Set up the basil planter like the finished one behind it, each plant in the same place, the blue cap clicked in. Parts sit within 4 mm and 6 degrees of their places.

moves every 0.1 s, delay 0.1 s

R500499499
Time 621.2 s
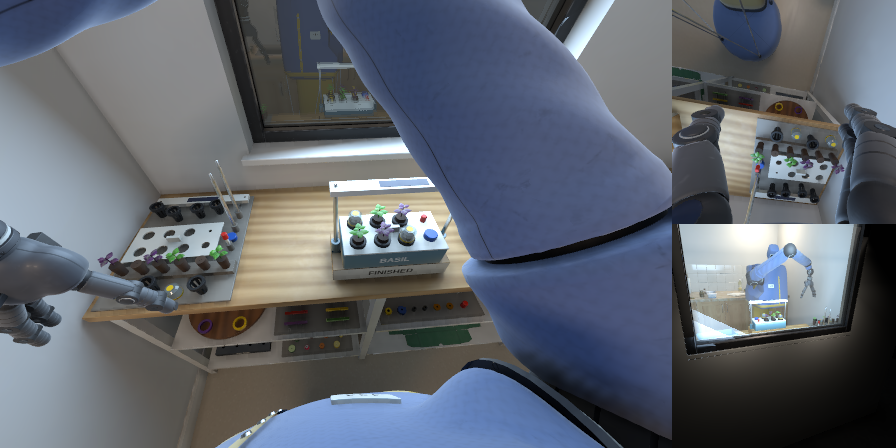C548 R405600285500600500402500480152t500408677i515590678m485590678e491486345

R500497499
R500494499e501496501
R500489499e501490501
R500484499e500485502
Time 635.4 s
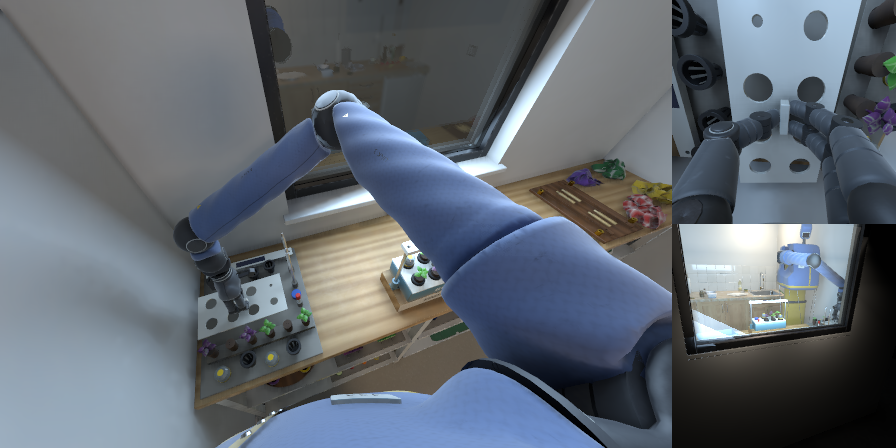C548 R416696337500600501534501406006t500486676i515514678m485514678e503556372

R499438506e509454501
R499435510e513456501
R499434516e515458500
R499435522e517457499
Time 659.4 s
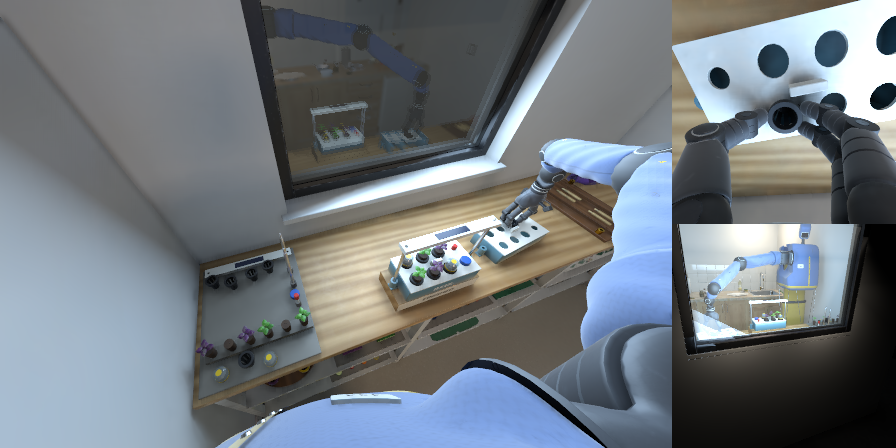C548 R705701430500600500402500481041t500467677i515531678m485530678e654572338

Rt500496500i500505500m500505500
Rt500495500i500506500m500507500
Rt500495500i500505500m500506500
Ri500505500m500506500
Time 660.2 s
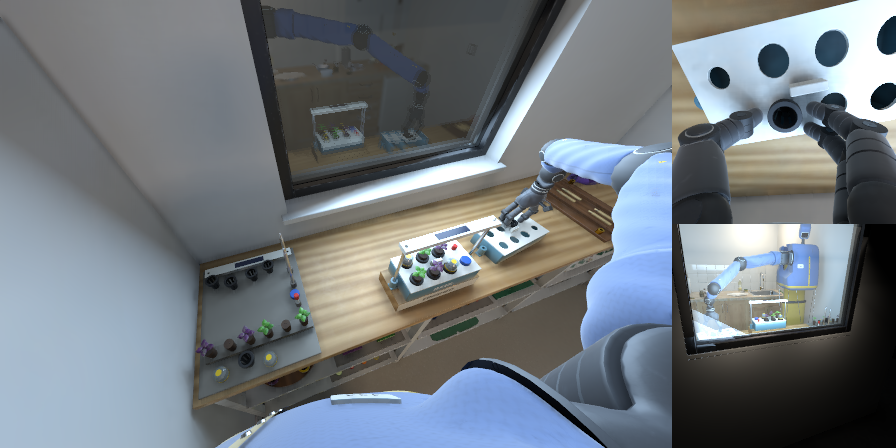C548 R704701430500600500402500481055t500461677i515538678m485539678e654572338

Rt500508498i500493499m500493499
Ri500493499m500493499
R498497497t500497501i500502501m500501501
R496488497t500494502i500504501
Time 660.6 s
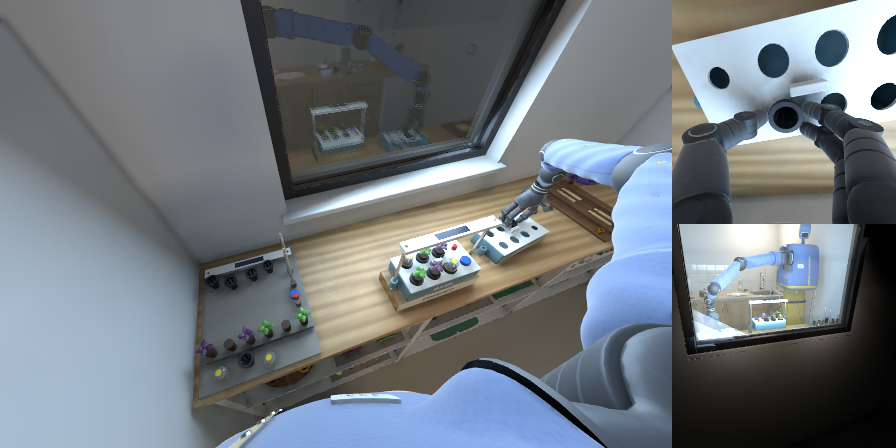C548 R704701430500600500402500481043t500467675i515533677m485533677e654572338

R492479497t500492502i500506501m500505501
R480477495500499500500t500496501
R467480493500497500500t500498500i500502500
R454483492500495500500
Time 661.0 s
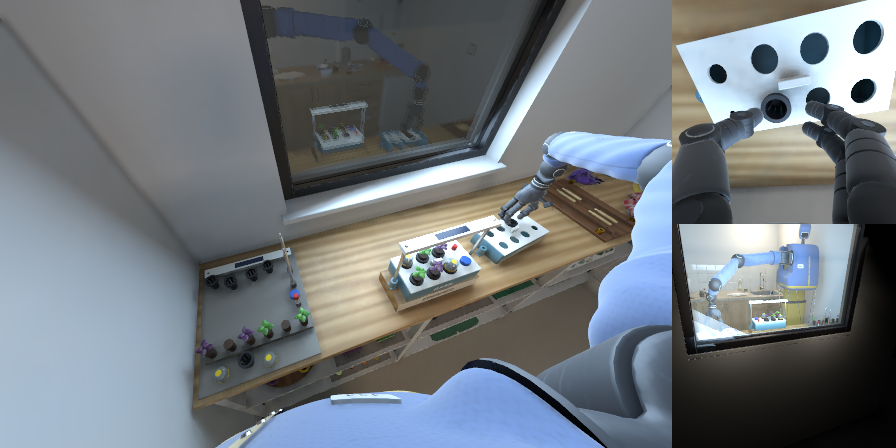C548 R696693429501600501402501479055t500460677i515538678m485537678e661564331

R446485490500495500500m500501500e510487489
R440486489499494501500
R436487488499493501500
R434489486499492501500
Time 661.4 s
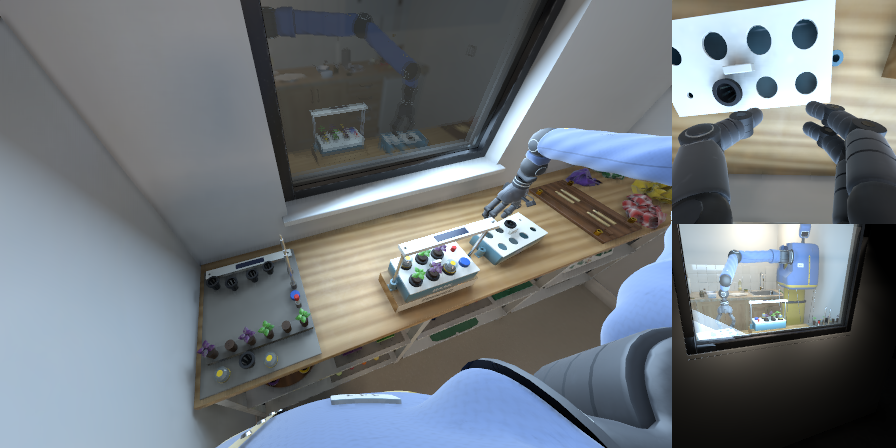C548 R672690426501600501405501470055t500460677i515538678m485538678e667560324

R434488486500493501500
R433489486500493501500
R433489486499492501500e495495507
R433489487499492501500e491492512
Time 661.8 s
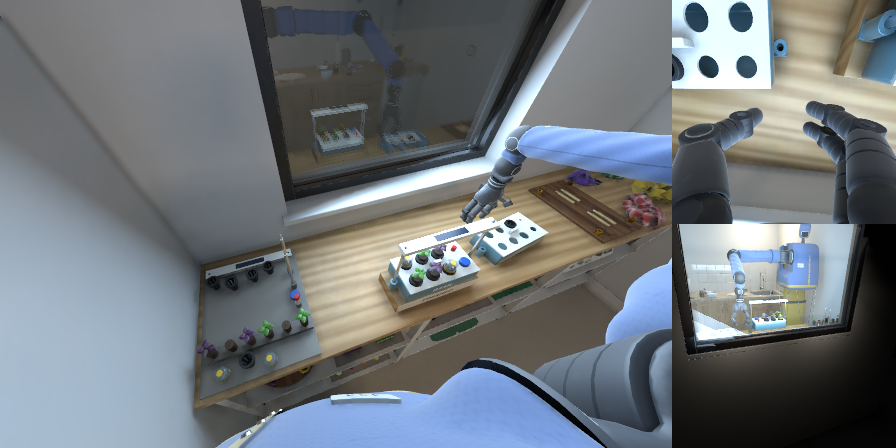C548 R643685420501600501409502459055t500460677i515538678m485538678e668557322

R433489487499492501500
R433489486499491501500
R434490485499491501500
R434488486499491501500e484496520
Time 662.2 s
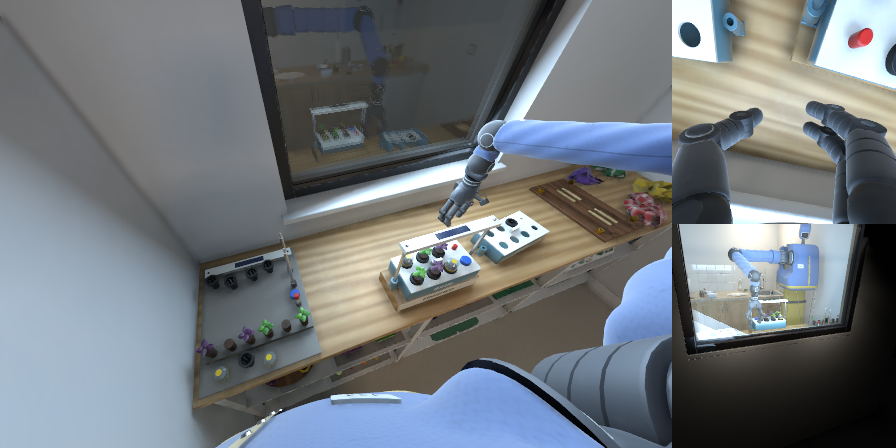C548 R615679415501600501415502448055t500460677i515538678m485538678e665554327

R433488486499490501500e481495523
R434488486499489501500e479496524
R435488485499489501500e477495525
R434487485499488500500e476494526
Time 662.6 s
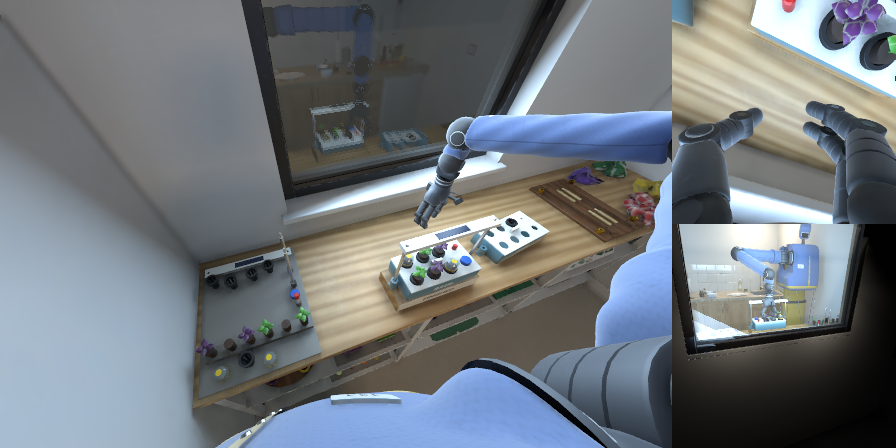C548 R587674409501600501424501435055t500460677i515538678m485538678e657550337

R434485486500487500500e472494528
R435485486500486501500e469493528
R435485485499486501500
R435486484499485500500
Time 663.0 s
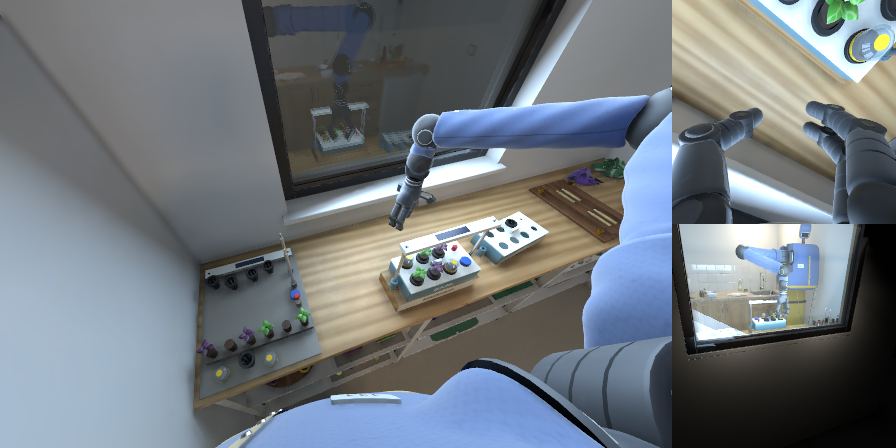C548 R559670404501600501439501421055t500460677i515538678m485538678e644548349

R435485485499484500500e463493528
R435485486500484501500e456481528
R435485485500484501500e452475527
R435484485500483500500e450481526
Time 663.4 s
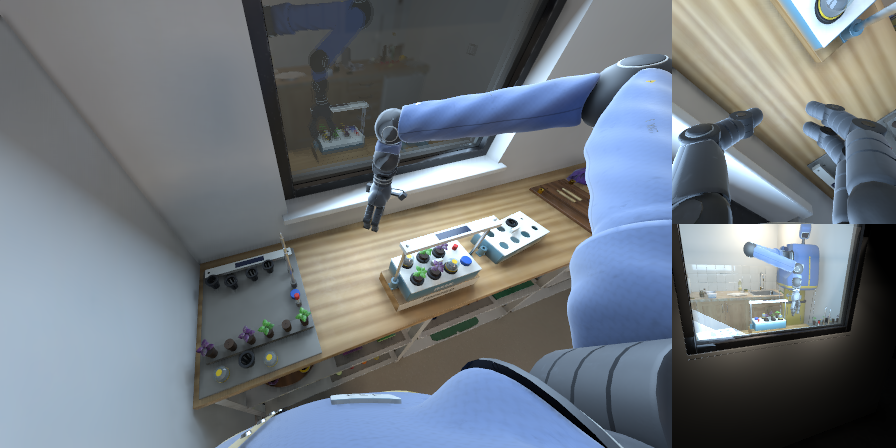C548 R531663398501600501459501409055t500460677i515538678m485538678e624539362

R435486485499483500500e450490524
R435487485499482500500e450492522
R435487486500482501500e447494520
R435488485500482501500e447493517
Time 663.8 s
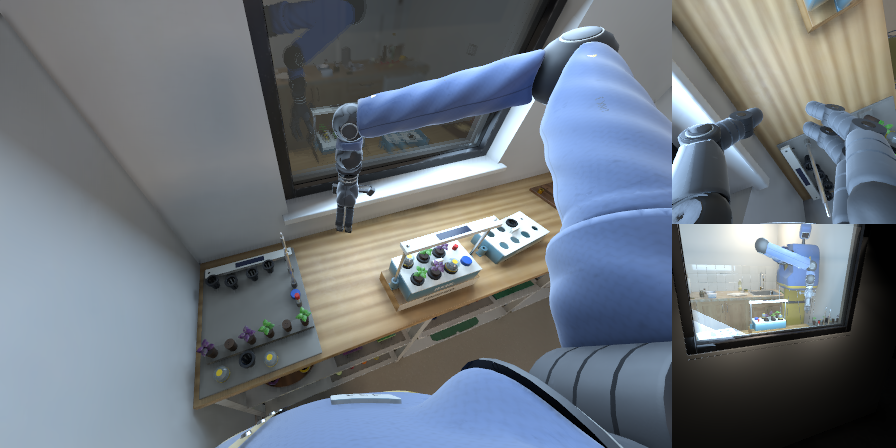C548 R503658393501600501485501401055t500460677i515538678m485538678e601535372

R435489483500483500500e445493515
R435490482500484500500e443496513
R434490482500485501500e442496510
R436493482500486501500
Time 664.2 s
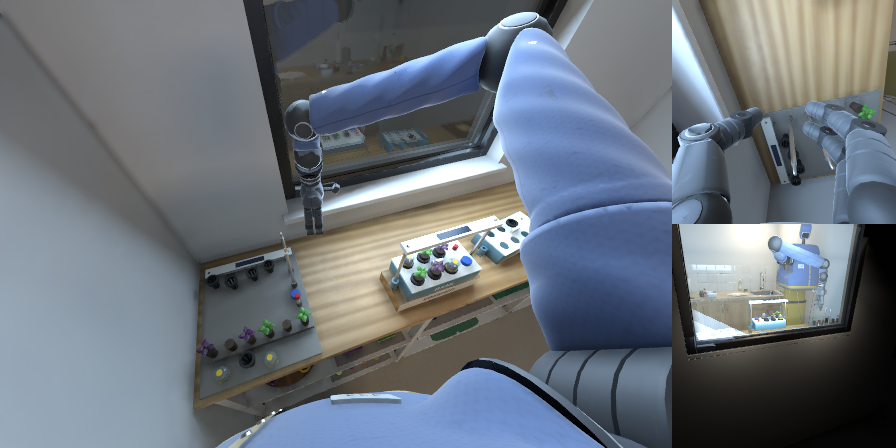C548 R475654386501600500510500400055t500460677i515538678m485538678e575531378

R435495482500487500500
R435501484500488500500
R436511487500489501500e438509501
R444526493500492501500
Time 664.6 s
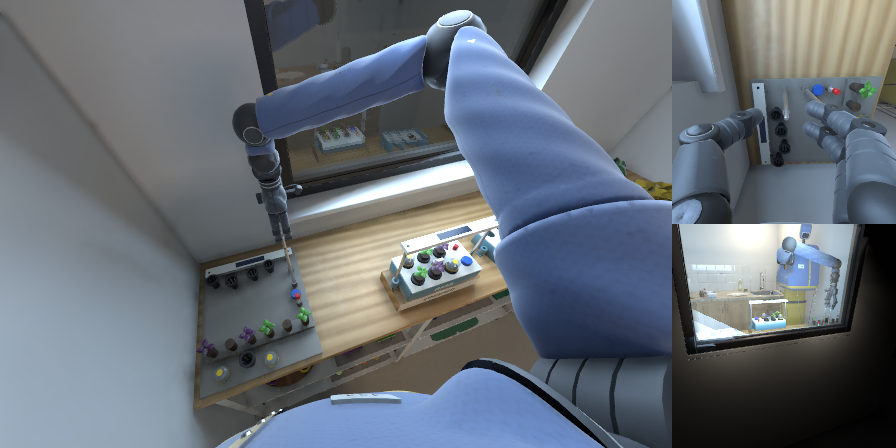C548 R448655380501600500528500404055t500460677i515538678m485538678e548532380

R454541499
R469555502501499501500
R481560503
R490559503501500501500e483541500
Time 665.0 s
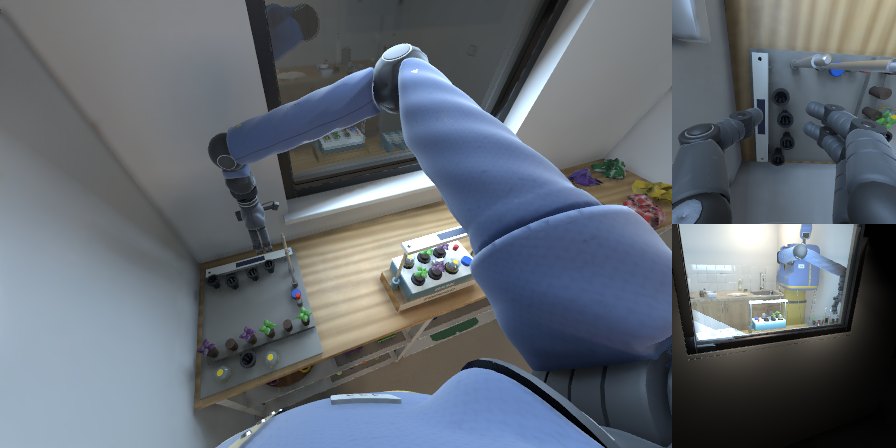C548 R433677380501600500532499405055t500460677i515538678m485538678e531547380

R495554501e487536499
R498546500e493537499
R499537499e499537499
R500524500
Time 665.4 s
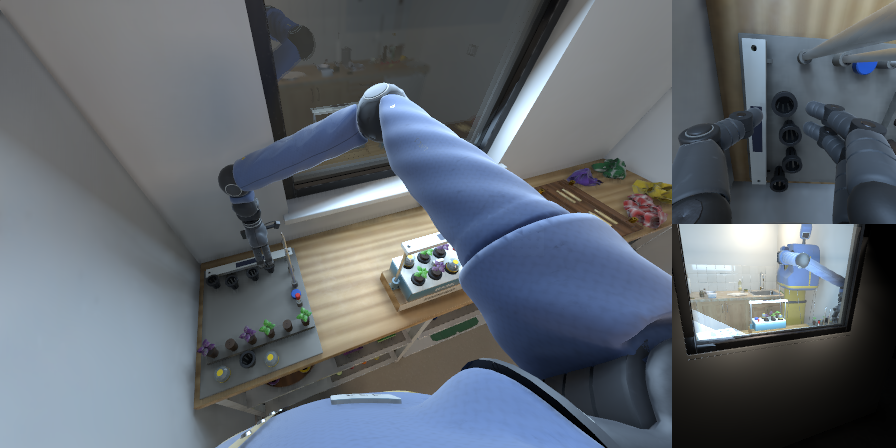C548 R431698381501600500532499405055t500460677i515538678m485538678e527562379

R501516499
R500507498
hold
hold
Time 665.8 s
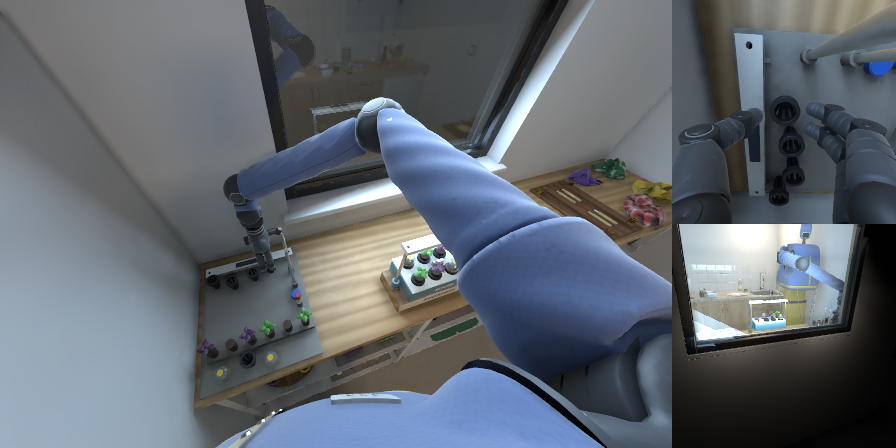C548 R431702381500600500532500405055t500460677i515538678m485538678e526566379

hold
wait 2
R499505499
R498510498
R498511498
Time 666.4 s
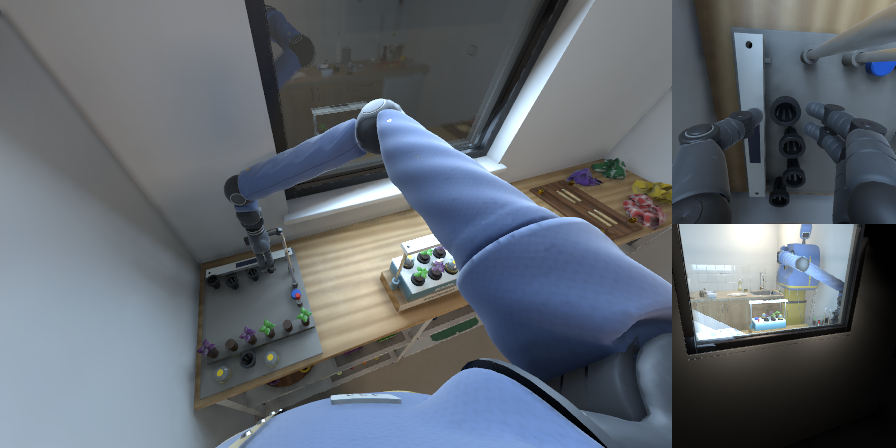C548 R431705381500600500532500405055t500460677i515538678m485538678e526568379

R499509499t500505500i500496500m500495500
R500508499i500495500
R500506499t500505500i500495500m500495500
Rt500506500i500495500m500495500
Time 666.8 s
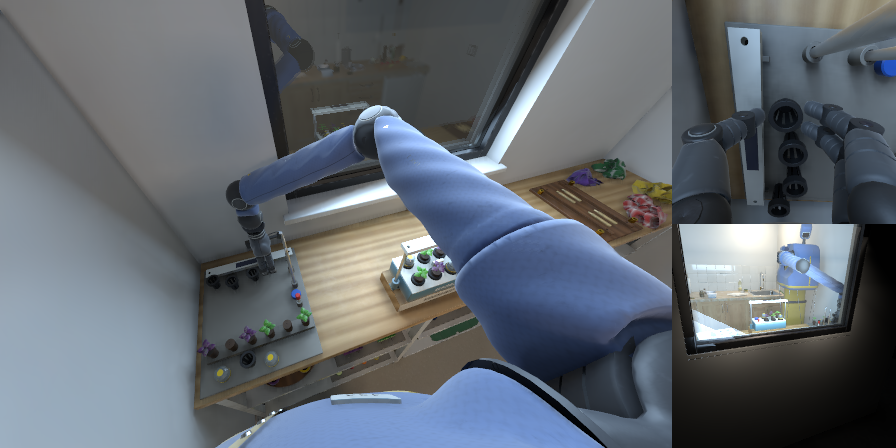C548 R431709381500600500532500405047t500465677i515534678m485534678e525571378

Rt500506500i500495500m500495500
Rt500506500i500495500m500495500
Rt500500499i500495500m500499500
Rt500504499i500498499m500497499
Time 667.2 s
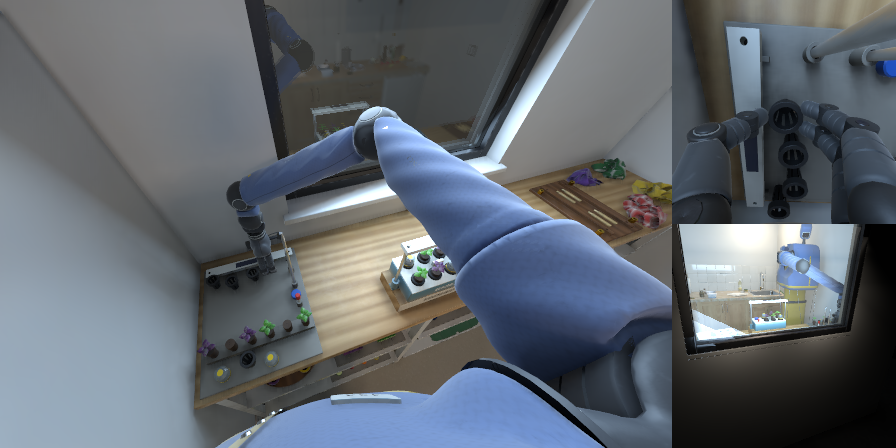C548 R431709381500600500532500405040t500468677i515530678m485531679e525571378

Rt500507498i500497499m500495499
R499497499
R500489500m500495499
R501478501i500496499
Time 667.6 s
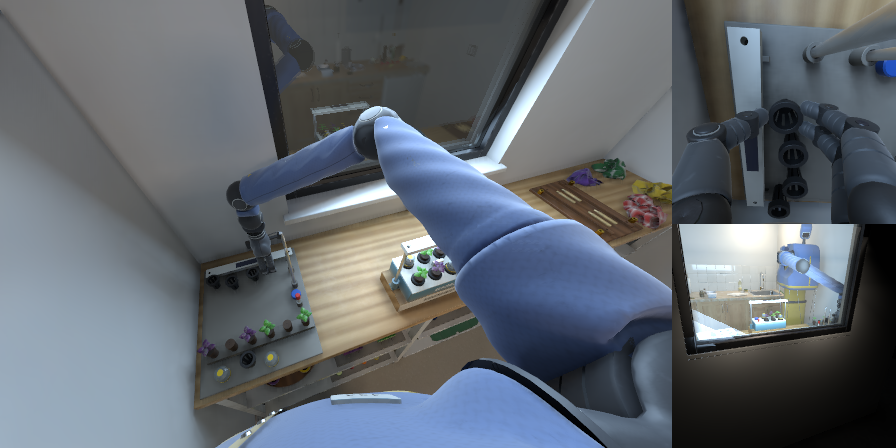C548 R431707381500600500532500405040t500469677i515530678m485531679e526570378

R502468504500502500500
R503461506500504500500
R505452507500505500500e511471504
R507446508500506499500e512467503
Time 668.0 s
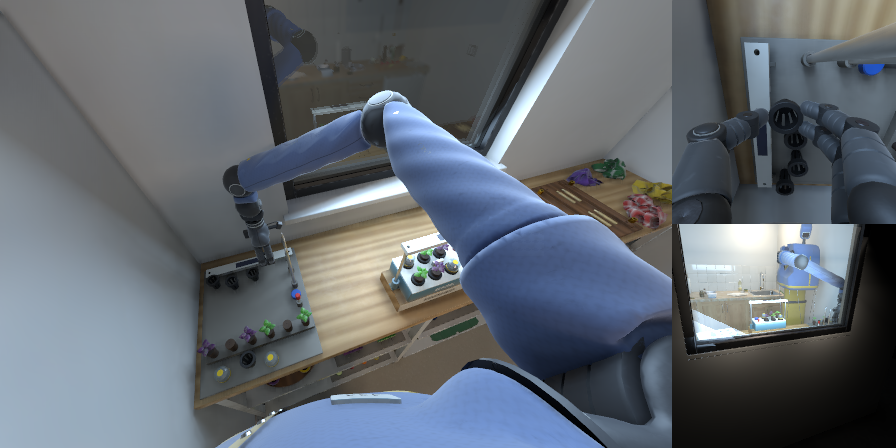C548 R433691384500600501527501404039t500469677i515530678m485531679e531559380

R509440511500509499500t500507498m500494498e515466502
R512438513499511499500t500508498i500495499m500493498e518464501
R519440520499513500500
R526447526500514500500e529468500
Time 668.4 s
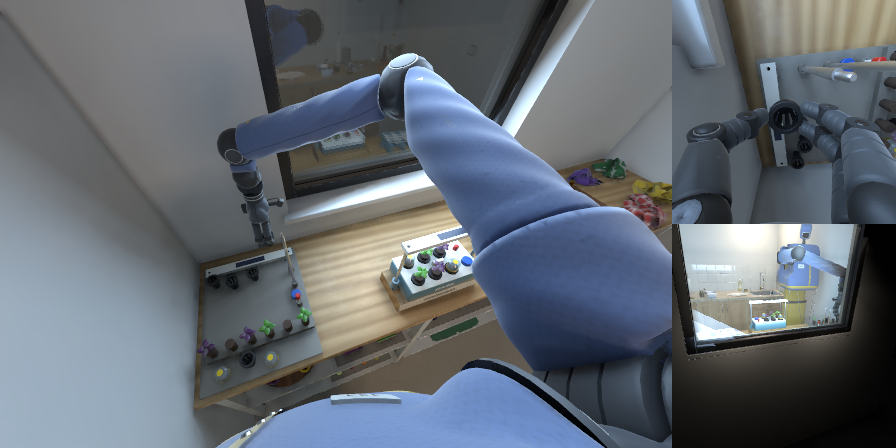C548 R439664390500600501511501401039t500469677i515530678m485531678e540543381

R538461529500513499500e529457497
R549476529499512499500e533456495
R557488523500510499500e545473496
R563496515500507500500e554492497
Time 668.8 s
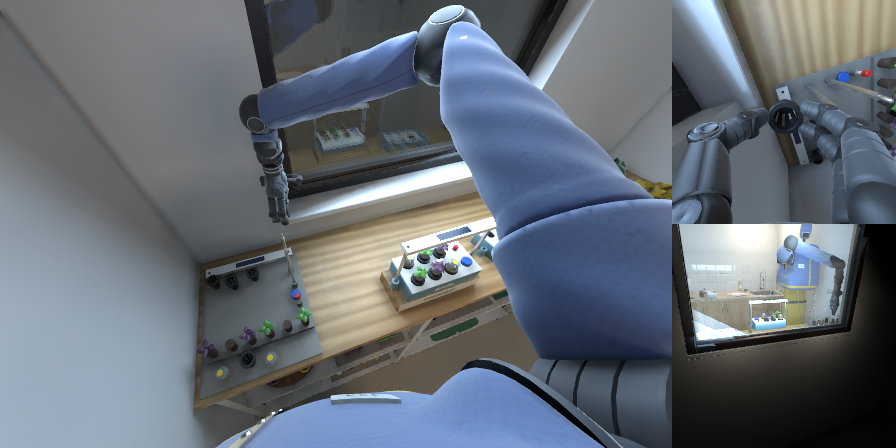C548 R459654402500600501493501400039t500469677i515530678m485531678e557527379

R565502511500505500500e558500496
R565505508500504499500e556504495
R565506505500503499500e554506493
R564507504500503499500e555505490
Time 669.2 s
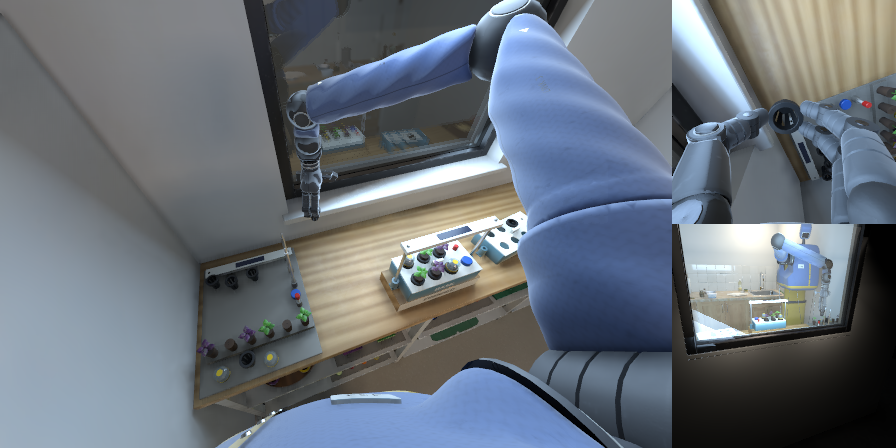C548 R484655406500600501488501401039t500469677i515530678m485531678e576527377

R563508503e553506488
R562508503500502500500e555514486
R563508503500502500500
R565509503499502499500
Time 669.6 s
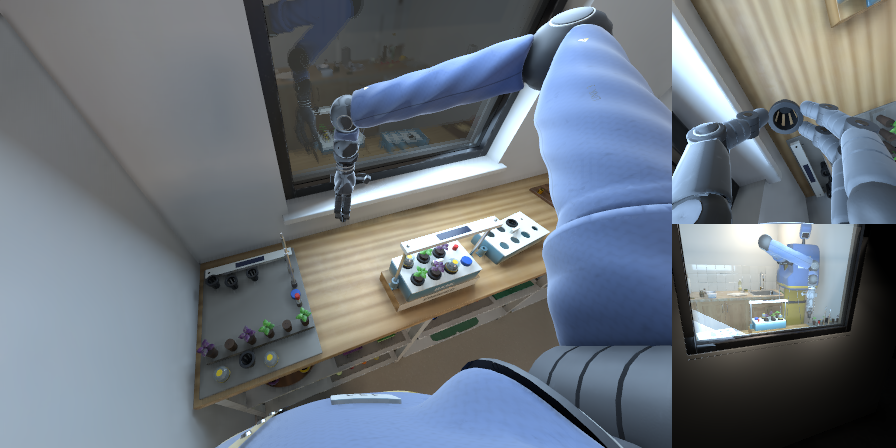C548 R515660408500600501484501401039t500469677i515530678m485531678e607531369

R565509504500502499500
R564509504e548507477
R564509503500501500500e544506476
R564508504500501499500e542506475
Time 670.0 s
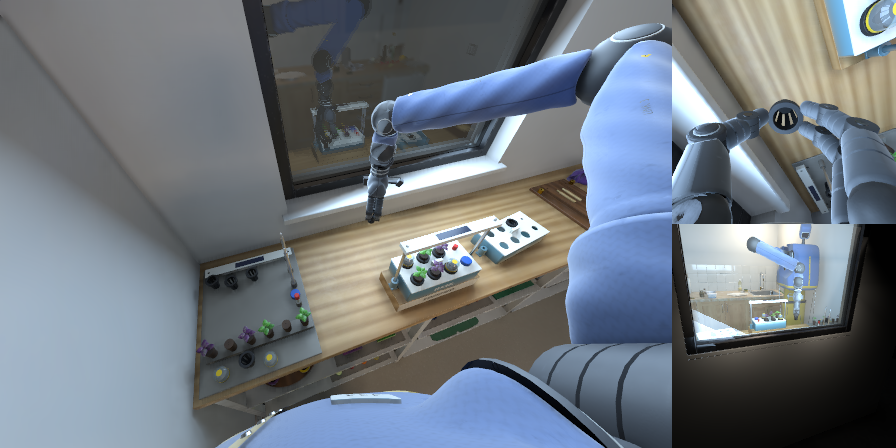C548 R543664410500600500482500402039t500469677i515530678m485531678e628534359

R564509504500501499500e541509474
R565509504e539510473
R565509504500501499500e536509473
R564509505e534510473
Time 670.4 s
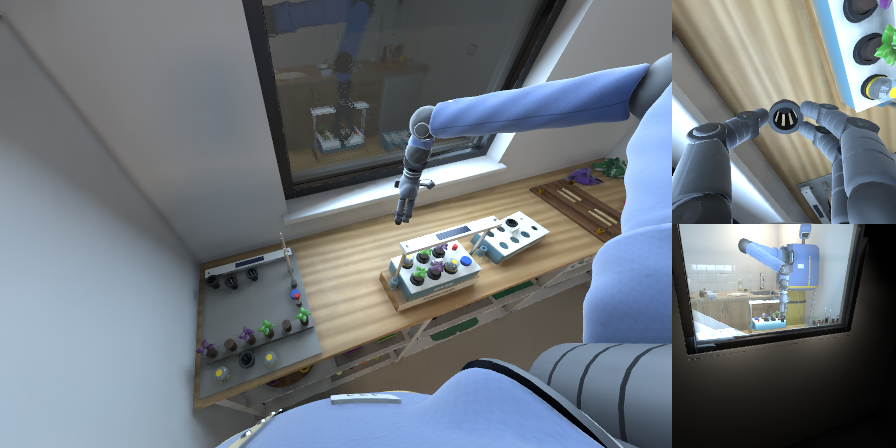C548 R572669412500600500481500402039t500469677i515530678m485531678e645537347

R563508506e533518473
R564509505e531522473
R565509504e527516474
R565508505e523510476
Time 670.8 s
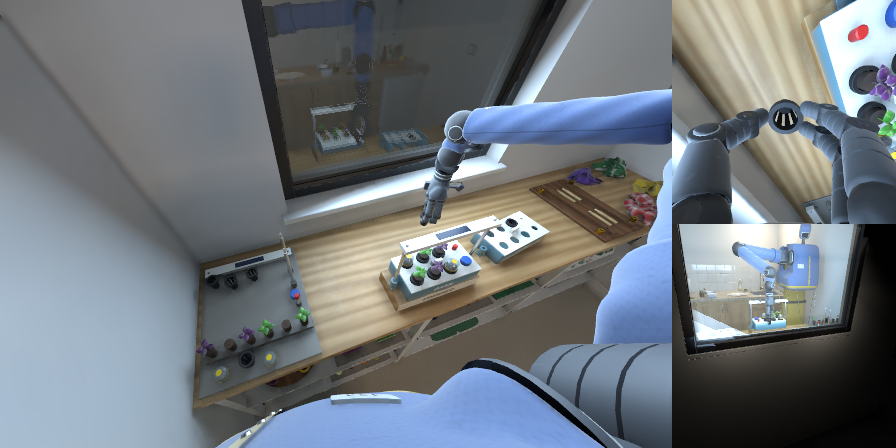C548 R600673415500600499480500402039t500469677i515530678m485531678e658544335

R564508505e519508479
R563508506e515508483
R564508506e513509485
R564509505e510507488
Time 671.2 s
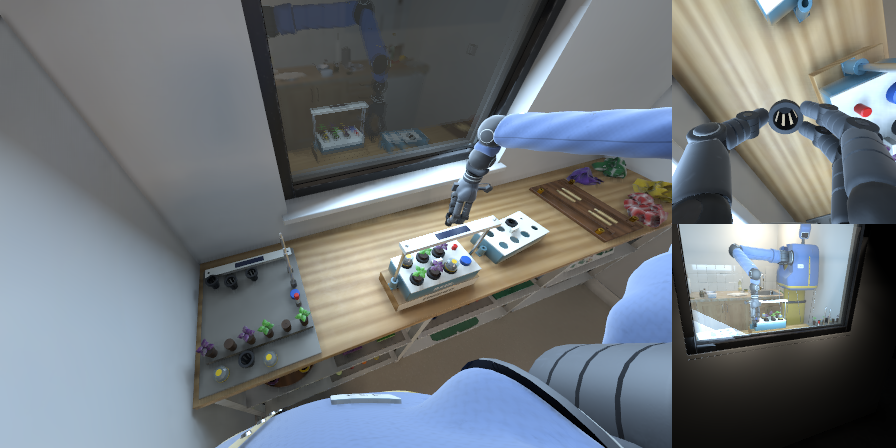C548 R628678418500600500480500402039t500469677i515530678m485531678e665547326

R565509504e508507490
R564508506e505507494
R565508506e503507497
R564508505e500508501
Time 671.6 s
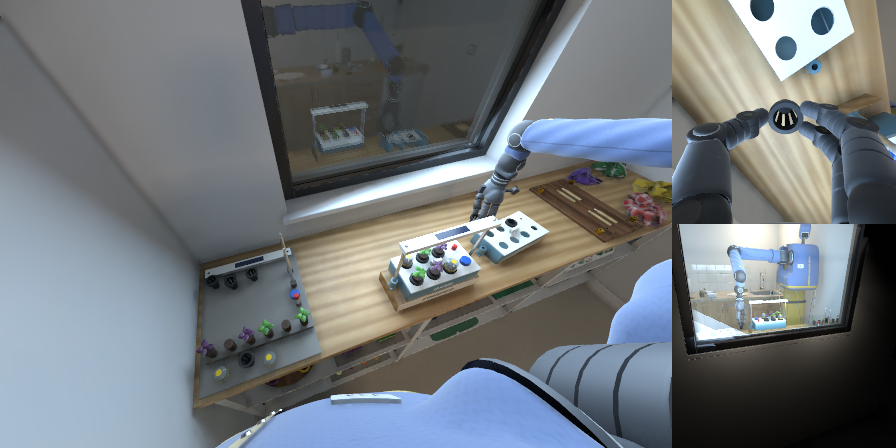C548 R657683420500600499480499402039t500469677i515530678m485531678e668550322

R559506506501500499500e498516504
R553505505e497523505
R544505503e495521507
R534505502e492516509
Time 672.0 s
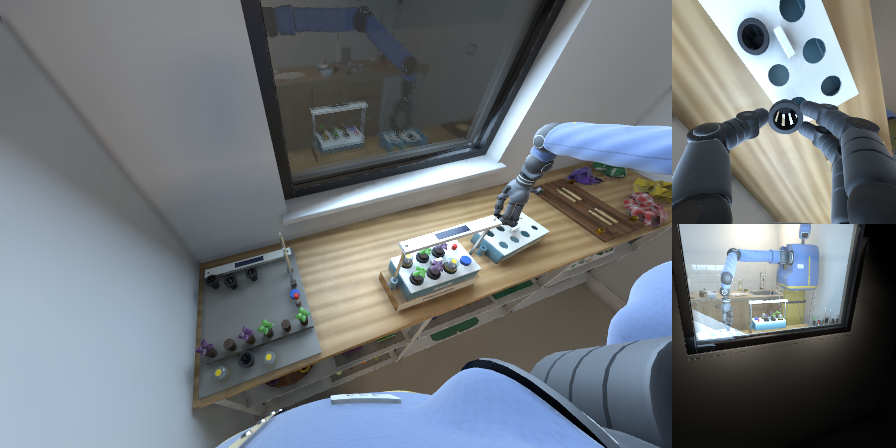C548 R681686422500600500480499402039t500469677i515530678m485531678e668556322

R523502502e492510511
R514500501
R507499499
hold
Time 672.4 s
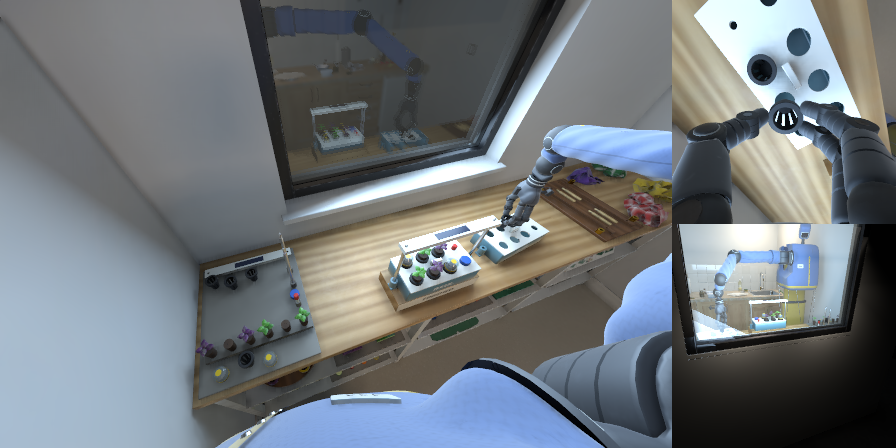C548 R689688423500600500481500402039t500469677i515530678m485531678e667558323

hold
hold
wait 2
R498498498
hold
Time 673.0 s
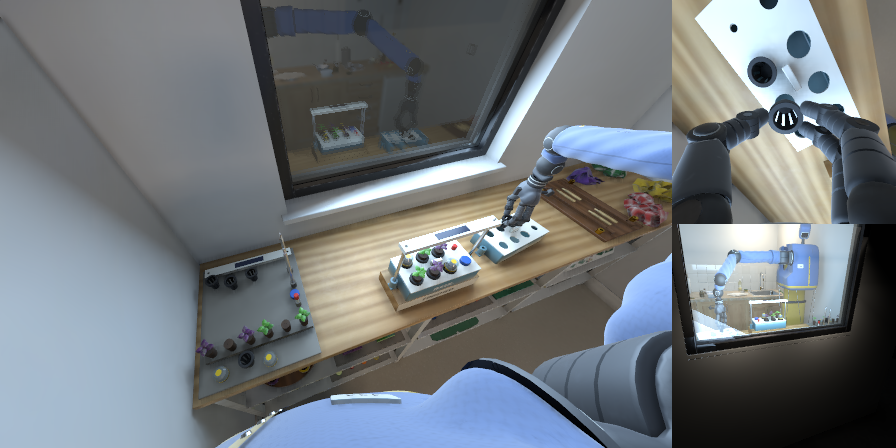C548 R689688423501600500480500402039t500469677i515530678m485531678e668558323

R498497498
hold
hold
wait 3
R499506499
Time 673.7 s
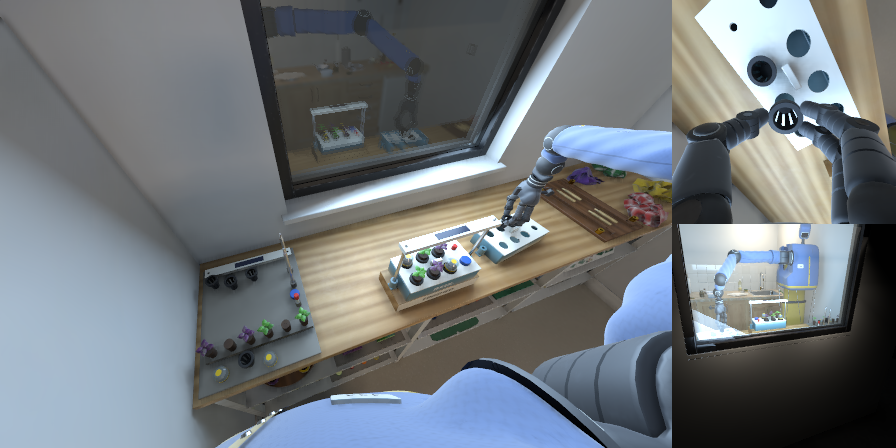C548 R689688423501600500480500402039t500469677i515530678m485531678e668558323

R499514499
R499519498
R500519499
R499516498
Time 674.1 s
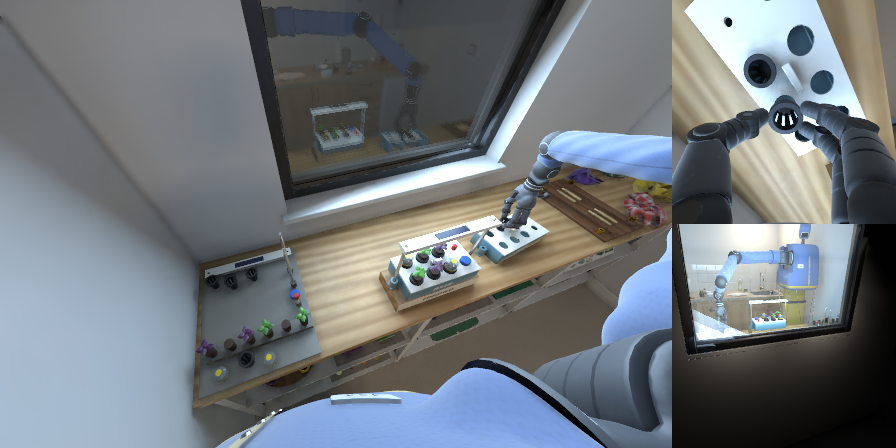C548 R689695423501600500480500402039t500469677i515530678m485531678e666562326

R498512498
R499509498
R499506498t500506499m500495499
R499502499t500502500i500498500m500498500
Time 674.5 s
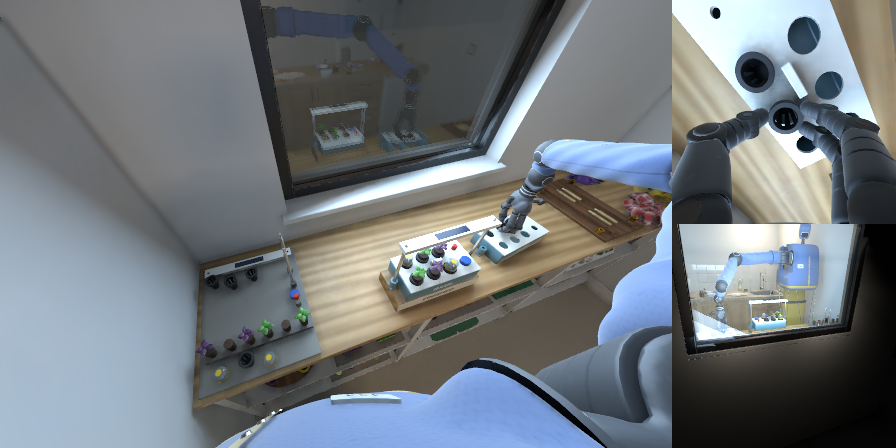C548 R689701423501600500480500402039t500469677i515530678m485531678e665564327

R499499499t500499500i500501500m500501500
Rt500498500i500502500m500502500
Rt500497500i500504500m500504500
Rt500496500i500505500m500505500
